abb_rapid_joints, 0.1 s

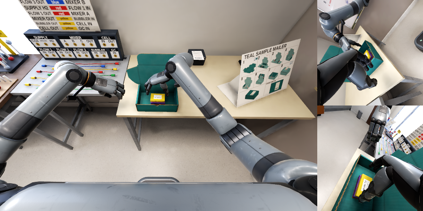R joints 35 16 -29 95 55 -84 -32, 563 8 973, -1 0 -100, 20 98 0, 91, tips 17 -7 124, 28 100 125, 6 101 125, -17 100 121. L joints 13 58 -14 119 85 -70 -61, 519 222 999, 31 -1 -95, 1 100 0, 36, tips 17 -21 123, 26 -73 125, 6 -73 125, -15 -73 121. Torso joints 739. Base. Head 0 55. Camera 122 0 1483, 57 0 -82, 0 -100 0
T_ROB_R: MoveAbsJ [35.0,16.3,-28.5,95.0,54.9,-83.6,-31.7], vmax, fine, tool0;
T_ROB_R: g_MoveTo 90.6;
T_ROB_R: Set_thumb [17.0,-6.7,123.5];
T_ROB_R: Set_index [28.4,99.7,125.4];
T_ROB_R: Set_middle [5.6,101.2,124.5];
T_ROB_R: Set_ring [-17.4,100.0,121.0];
T_ROB_L: MoveAbsJ [13.3,58.1,-13.8,118.7,84.5,-70.2,-61.2], vmax, fine, tool0;
T_ROB_L: g_MoveTo 35.7;
T_ROB_L: Set_thumb [16.9,-20.7,123.5];
T_ROB_L: Set_index [25.9,-73.0,124.6];
T_ROB_L: Set_middle [5.6,-72.8,124.7];
T_ROB_L: Set_ring [-14.9,-73.3,120.6];
Set_torso [739.1];
Set_base [0.0,0.0,0.0];
Set_head [0.1,55.1];

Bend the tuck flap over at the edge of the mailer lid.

T_ROB_R: MoveAbsJ [33.1,16.3,-28.3,101.2,49.4,-83.9,-21.8], vmax, fine, tool0;
T_ROB_R: g_MoveTo 82.7;
T_ROB_R: Set_thumb [17.0,-1.9,123.3];
T_ROB_R: Set_index [28.4,96.5,124.8];
T_ROB_R: Set_middle [5.6,96.3,124.5];
T_ROB_R: Set_ring [-17.4,95.9,121.0];
T_ROB_L: g_MoveTo 35.8;
T_ROB_L: Set_thumb [17.0,-20.6,123.5];
T_ROB_L: Set_index [25.8,-73.0,124.6];
T_ROB_L: Set_middle [5.6,-72.8,124.8];
T_ROB_L: Set_ring [-15.1,-73.7,120.6];
Set_base [-0.1,0.0,0.0];
